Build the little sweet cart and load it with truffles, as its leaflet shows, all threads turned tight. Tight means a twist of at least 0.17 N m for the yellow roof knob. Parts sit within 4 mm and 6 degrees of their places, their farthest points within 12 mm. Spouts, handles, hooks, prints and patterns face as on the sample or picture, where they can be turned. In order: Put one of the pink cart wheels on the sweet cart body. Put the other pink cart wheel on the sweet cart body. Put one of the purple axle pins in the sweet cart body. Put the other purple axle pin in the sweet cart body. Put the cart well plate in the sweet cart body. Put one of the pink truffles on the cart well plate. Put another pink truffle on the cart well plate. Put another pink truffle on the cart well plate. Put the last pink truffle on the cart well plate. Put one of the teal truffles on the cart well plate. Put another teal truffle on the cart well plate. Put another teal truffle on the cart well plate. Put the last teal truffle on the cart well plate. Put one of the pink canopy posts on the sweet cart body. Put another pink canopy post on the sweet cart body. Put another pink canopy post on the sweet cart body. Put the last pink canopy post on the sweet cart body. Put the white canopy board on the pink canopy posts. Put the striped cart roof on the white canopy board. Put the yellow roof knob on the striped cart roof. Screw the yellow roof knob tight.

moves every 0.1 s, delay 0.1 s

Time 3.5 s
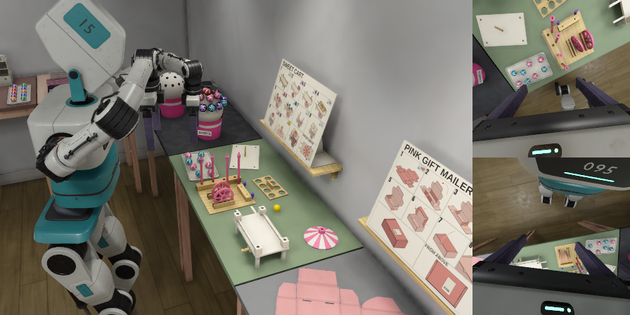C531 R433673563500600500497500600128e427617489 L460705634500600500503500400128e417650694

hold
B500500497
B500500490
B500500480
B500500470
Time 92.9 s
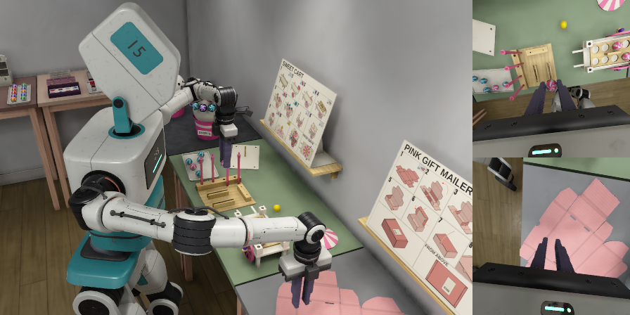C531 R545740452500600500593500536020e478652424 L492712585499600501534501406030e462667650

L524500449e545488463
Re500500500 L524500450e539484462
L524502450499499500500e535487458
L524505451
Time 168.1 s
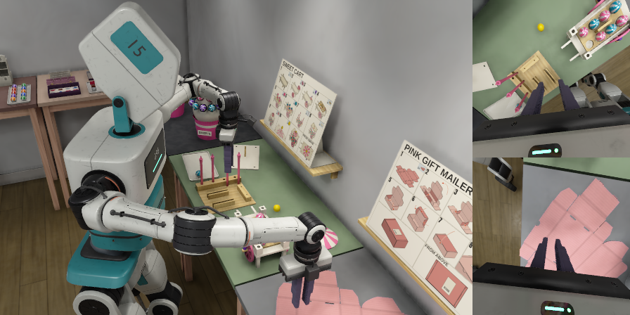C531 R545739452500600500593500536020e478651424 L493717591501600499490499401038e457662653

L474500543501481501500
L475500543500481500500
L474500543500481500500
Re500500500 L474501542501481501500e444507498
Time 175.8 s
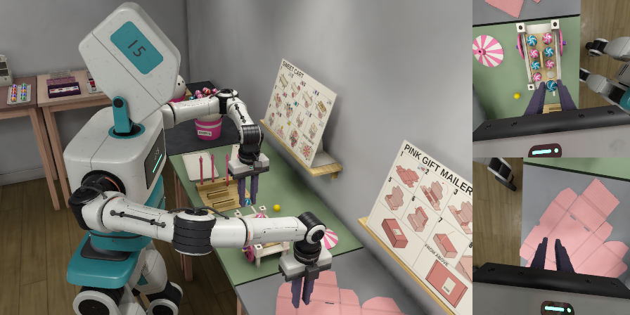C531 R545740452500600500593500536020e478651424 L511728547499600501408500460030e492664620

L501519499500503499509
L500513500500502500509
L500507500500501500509
L500502500500500500509
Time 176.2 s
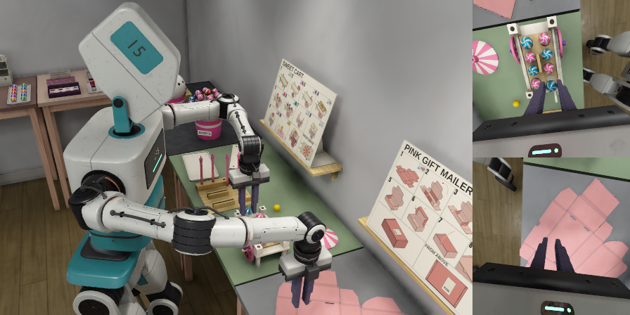C531 R545739452500600500593500536020e478651424 L511736546500600500407500464030e493669619

L500500500500499500509
L500500500500499500509
L500500500500500500509
L500499500500500500509
L500499500500500500509
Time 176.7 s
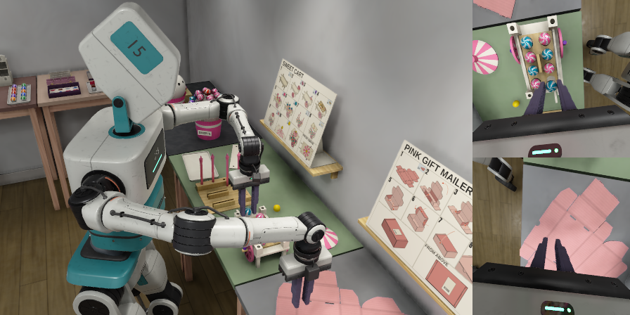C531 R545739452500600500593500536020e478651424 L511736546500600500407500464030e493669619

L500500500500500500509
L500500500500500500509
L500501500500500500509
L500506500500500500509
L500513500500500500509
L500516500500500500509
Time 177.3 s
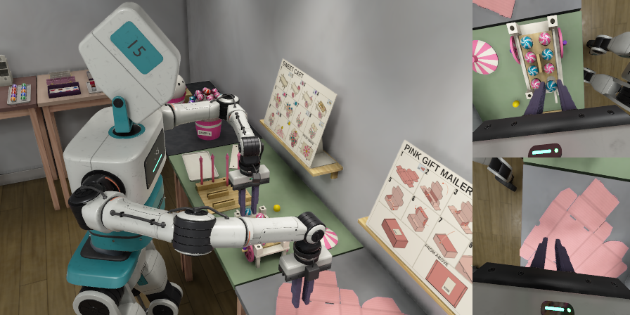C531 R545739452500600500593500536020e478651424 L511737546500600500407500464030e493669619

L500516500500500500509
L500512500500500500509
L500509500500500500510
L500505500500500500505
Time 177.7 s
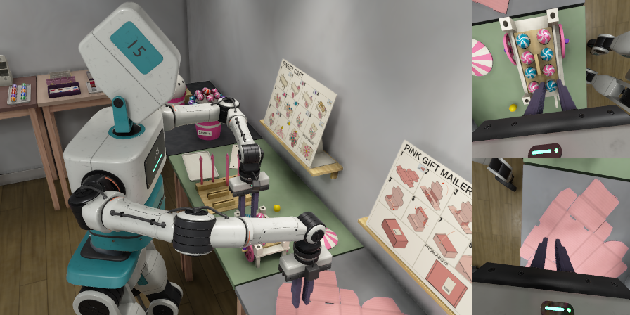C531 R545739452500600500593500536020e478651424 L511744546500600500407500464030e492673619

hold
hold
hold
hold
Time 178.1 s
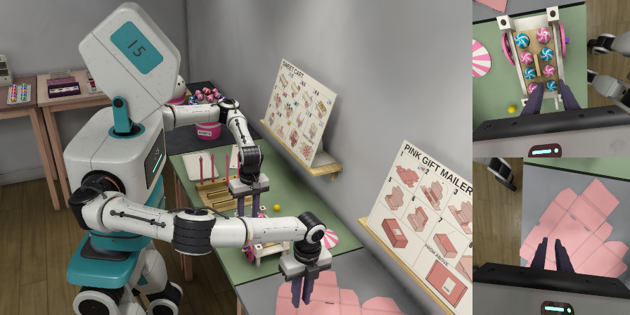C531 R545739452500600500593500536020e478651424 L511745546500600500407500464035e492673619

hold
hold
R490496502503502501500 L500489500
R479491505506505502500 L500476501
R468486507510508503500 L499464502498501499500e498480506
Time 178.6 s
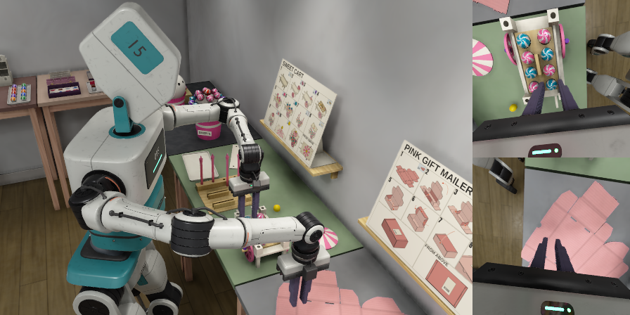C531 R542738453499600503594500533020e477651422 L512742546500600500407500464035e492672619

R460482509514510504500 L499457505497502499494
R456480511515511504500e465493463 L499455513496503499500
R455479511515511504500e461495464 L499459522495503499500
R455479511516511503500e458501465 L497470534494504498500
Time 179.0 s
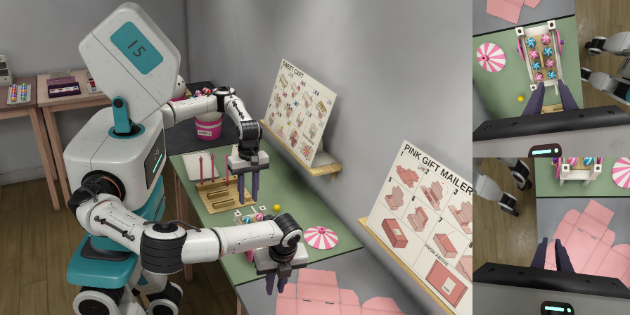C531 R524730457497597523598498519020e465648408 L511723551502600495406500467031e490664624

R455479511516511503500 L496482543494505498497
R456479511516511502500 L496492547493505499500
R456479511516511502500 L496498549493505499500
R456480510515510501500 L496500549494505499500
